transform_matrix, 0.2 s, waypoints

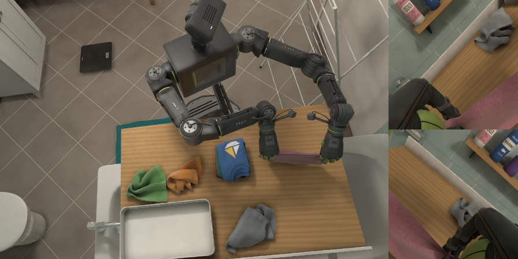R 533 79 988, 8 -2 -100, 95 -30 9, 3, tips 16 34 125, 22 51 126, 5 53 126, -13 47 122, -28 49 109. L 635 259 988, 7 -5 -100, -80 59 -8, 1, tips 15 -36 125, 21 -52 126, 8 -51 126, -12 -47 122, -28 -49 109. Base. Camera 805 -252 2248, -38 6 -92, 41 90 -11
right matrix: 0.304 0.949 0.084 0.533 0.953 -0.303 -0.021 0.079 0.006 0.086 -0.996 0.988; gripper: 0.003; thumb: 0.016 0.034 0.125; index: 0.022 0.051 0.126; middle: 0.005 0.053 0.126; ring: -0.013 0.047 0.122; little: -0.028 0.049 0.109
left matrix: -0.591 -0.804 0.066 0.635 -0.807 0.589 -0.046 0.259 -0.002 -0.080 -0.997 0.988; gripper: 0.001; thumb: 0.015 -0.036 0.125; index: 0.021 -0.052 0.126; middle: 0.008 -0.051 0.126; ring: -0.012 -0.047 0.122; little: -0.028 -0.049 0.109
base: 0.000 0.000 0.000

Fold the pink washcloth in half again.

right matrix: 0.262 0.961 0.093 0.527 0.965 -0.261 -0.026 0.077 -0.001 0.097 -0.995 0.999; gripper: 0.000; thumb: 0.020 0.077 0.103; index: 0.018 0.027 0.114; middle: 0.005 0.040 0.119
left matrix: -0.576 -0.814 0.075 0.624 -0.817 0.574 -0.054 0.261 0.001 -0.092 -0.996 0.998; gripper: 0.000; thumb: 0.020 -0.075 0.104; index: 0.019 -0.029 0.114; middle: 0.005 -0.039 0.120; ring: -0.012 -0.048 0.122
